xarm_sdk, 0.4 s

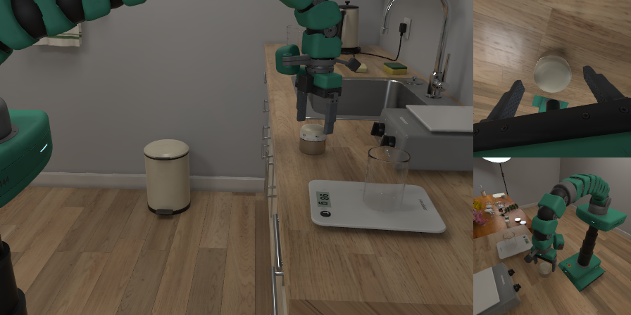R 717 233 72, -1 0 -100, 50 -86 0, 94. Camera 572 -812 417, -3 92 -39, 100 4 1
arm.set_servo_cartesian([717.3, 232.6, 71.8, -179.9, 0.6, 30.3])
arm.set_gripper_position(726)

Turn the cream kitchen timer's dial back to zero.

arm.set_servo_cartesian([716.8, 231.9, 52.3, -179.9, 0.6, 28.8])
